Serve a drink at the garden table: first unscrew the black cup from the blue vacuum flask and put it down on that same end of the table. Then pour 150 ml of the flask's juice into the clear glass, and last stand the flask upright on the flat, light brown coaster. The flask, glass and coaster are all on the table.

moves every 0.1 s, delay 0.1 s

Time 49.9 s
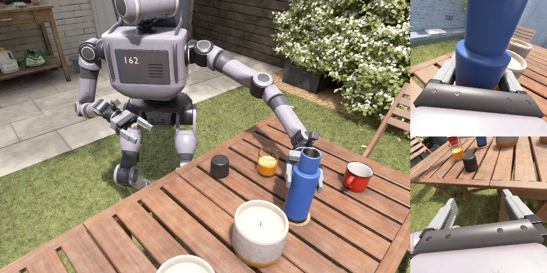C534 R439657489584534458455500411094e351665563 L572645399476510403403500524076e557614513

hold
L500504500500500500518
hold
hold
hold
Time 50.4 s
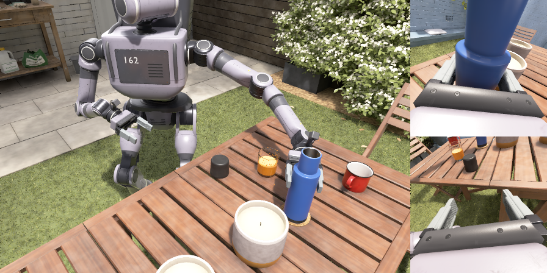C534 R439657489584534458455500411094e351666563 L572645399476510403403500524076e556614513

hold
hold
L500499502
L502499511
L506497523501500500500
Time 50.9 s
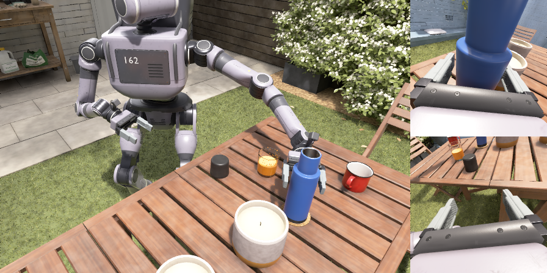C534 R439657488584534458455500411094e351666563 L572646400476510403403500524094e558614515

L509494535505500499500
L509493540510500497500
L507495534515501496500
L504497523517501496500
L503498517517501496500
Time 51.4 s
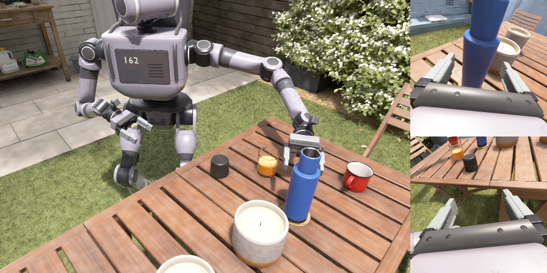C534 R439657488584534458455500411094e351666563 L576643417477530408403500524094e570601533

L504498517517501496500
L504498517518500496500
L504498518518500496500
L504498518518500496500
L505498518518500496500
